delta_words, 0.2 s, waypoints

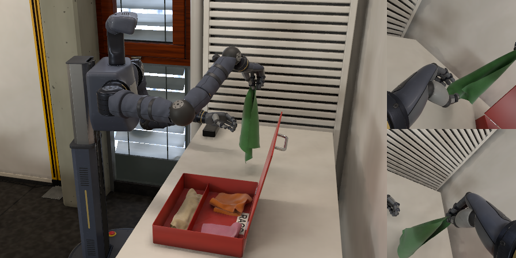R 253 544 1814, 27 95 17, 62 -31 72, 0, tips 13 41 125, 20 51 126, 4 51 126, -13 47 122, -28 49 110. L 168 767 1930, 45 17 -87, -89 7 -45, 32, tips 15 -23 125, 21 -71 126, 4 -70 125, -13 -71 122, -28 -73 109. Base. Camera 1747, 0 38 93, 100 0 0

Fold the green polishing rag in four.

Rt504524491i499487495m501494496r500500500l500500500 L right 0 close 1t500500499i500501500m500500501r500500500l500500500 B500500500
